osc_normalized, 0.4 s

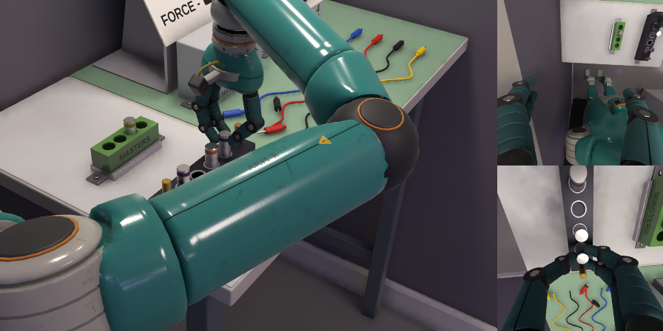R 530 -79 78, 1 7 -100, 0 100 7, 8, tips 0 -12 145, 12 14 146, -12 11 146. L 366 243 366, 0 0 -100, 0 -100 0, 126, tips 0 75 145, 12 -74 147, -12 -74 147. Camera -134 -535 612, 68 43 -59, 55 -83 3

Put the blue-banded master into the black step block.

[0.000, -0.001, -0.024, 0.000, 0.000, 0.000, 1.00, 0.000, 0.000, 0.000, 0.000, 0.000, 0.000, 0.000, 0.000, 0.000, 0.000, 0.000, 0.000, 0.000, 0.000, 0.000, -1.00, 0.000, 0.000, 0.000, 0.000, 0.000, 0.000, 0.000, 0.000, 0.000]
